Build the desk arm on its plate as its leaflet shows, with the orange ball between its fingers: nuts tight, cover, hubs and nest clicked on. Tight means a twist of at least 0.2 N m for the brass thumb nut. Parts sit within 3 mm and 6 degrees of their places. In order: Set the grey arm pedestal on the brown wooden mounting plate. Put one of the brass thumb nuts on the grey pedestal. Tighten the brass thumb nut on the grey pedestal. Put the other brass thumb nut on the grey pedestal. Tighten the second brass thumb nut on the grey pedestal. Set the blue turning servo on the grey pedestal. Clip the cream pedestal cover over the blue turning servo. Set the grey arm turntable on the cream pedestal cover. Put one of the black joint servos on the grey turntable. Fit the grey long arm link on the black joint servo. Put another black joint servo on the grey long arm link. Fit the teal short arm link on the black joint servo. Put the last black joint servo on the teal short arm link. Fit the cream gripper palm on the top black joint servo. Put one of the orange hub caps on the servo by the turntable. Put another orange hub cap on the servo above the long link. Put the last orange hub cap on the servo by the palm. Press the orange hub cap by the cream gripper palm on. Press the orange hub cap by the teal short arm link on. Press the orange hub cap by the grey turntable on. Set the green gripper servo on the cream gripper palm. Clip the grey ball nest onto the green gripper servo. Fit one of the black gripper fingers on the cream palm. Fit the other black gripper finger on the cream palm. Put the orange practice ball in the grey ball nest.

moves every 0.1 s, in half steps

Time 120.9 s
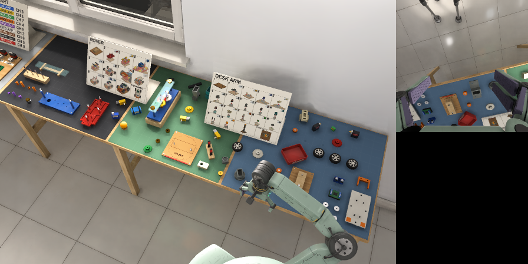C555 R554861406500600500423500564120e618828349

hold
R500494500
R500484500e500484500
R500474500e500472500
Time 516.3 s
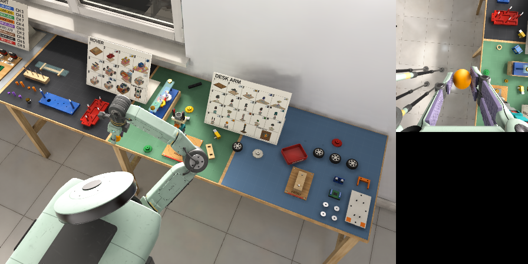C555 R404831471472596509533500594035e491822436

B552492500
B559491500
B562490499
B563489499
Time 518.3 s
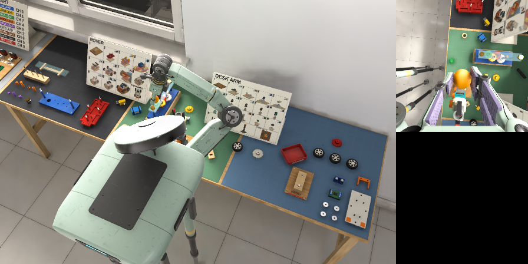C555 R443829521475596509534500594035e528820488

R541476424498500494500
R556482428495502489500
R570490444493502483500e526476428
R579504482490504476500e519474438
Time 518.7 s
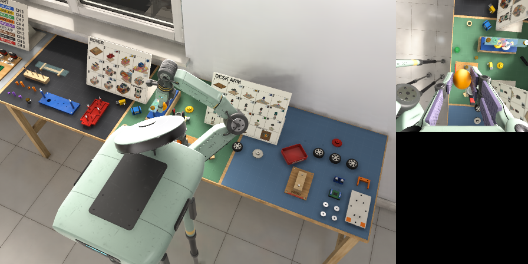C555 R454825507482598507535499594035e534818475

R582516513488506472500e508478457
R563526525490506476500e503482471
R543526519493504483500e501484476
R521514508e500490485
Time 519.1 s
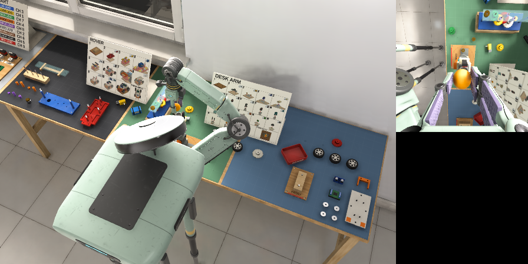C555 R468830510499600501538500592035e535814468

R506504504498500496500
R501500502
hold
hold
hold
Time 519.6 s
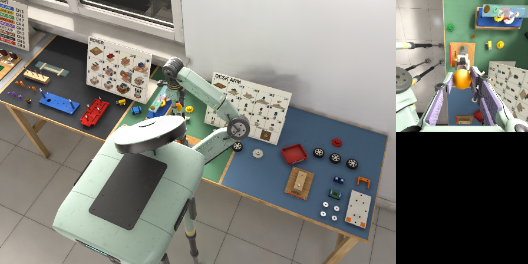C555 R469830510500600500538500592035e535813467

hold
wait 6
R498516501
R498530501500502500500
R500532500
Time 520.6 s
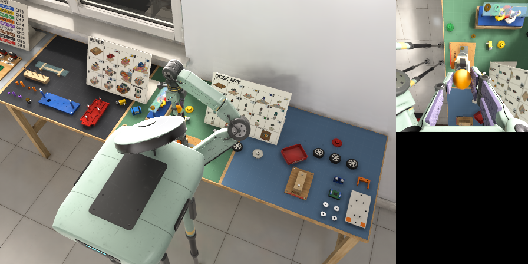C555 R469835510500600500539500592035e536814467

R500528500
R500528500
R500526500
R500516500
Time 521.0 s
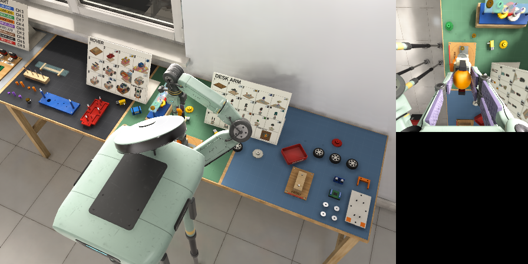C555 R469840510500600500539500592035e538817467

hold
hold
R500500500500500500513
hold
hold
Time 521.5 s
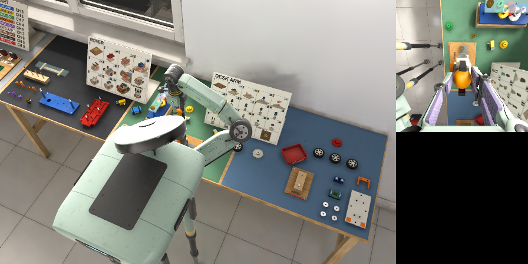C555 R469840510500600500539500592040e538818467

hold
hold
hold
R500474500
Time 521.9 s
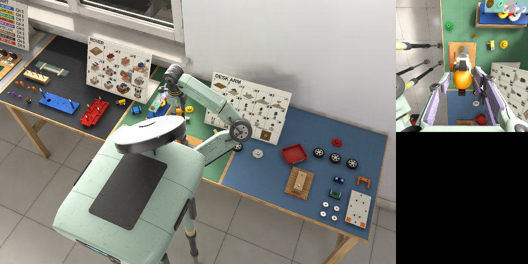C555 R469840510500600500539500592048e538818467

R497450503500500500506
R476448515
R451460527500500500516
R427480533
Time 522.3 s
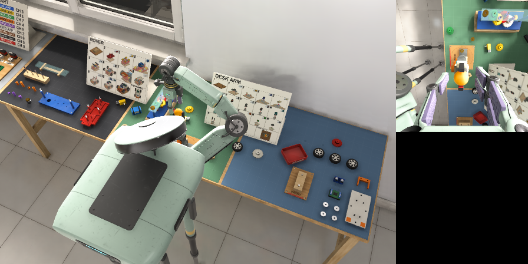C555 R463830514500600500539500592061e532810471

R414496523500500500515
R415512488
R422522455503500501512e475496534
R422522450e471512556
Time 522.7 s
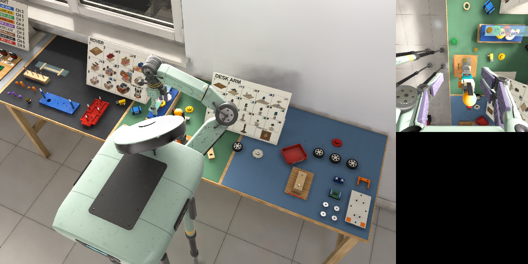C555 R445832512501600500539500592080e523804480

R417520463e458508566
R428516478e454506561
R443512489498500501500e459510552
R471506497e476508530
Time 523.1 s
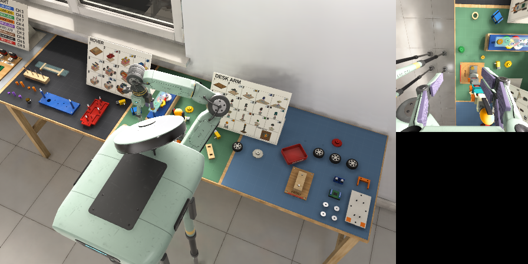C555 R430835507501600500539499592080e513806493

Re494506511
hold
hold
R500500500
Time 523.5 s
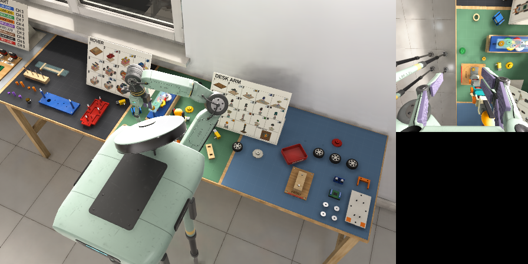C555 R429836506500600500539500592080e512807494

hold
hold
hold
hold
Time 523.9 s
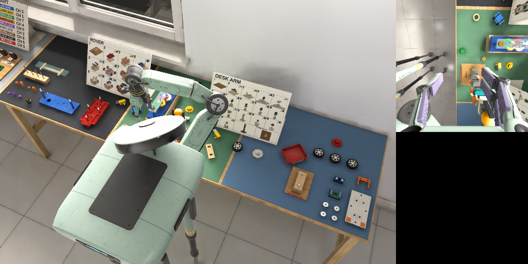C555 R429835506500600500539500592080e512807494

hold
hold
hold
hold
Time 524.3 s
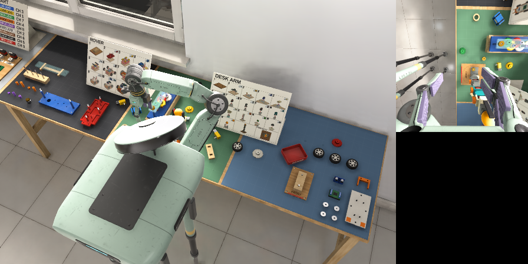C555 R429835506500600500539500592080e512807494

done
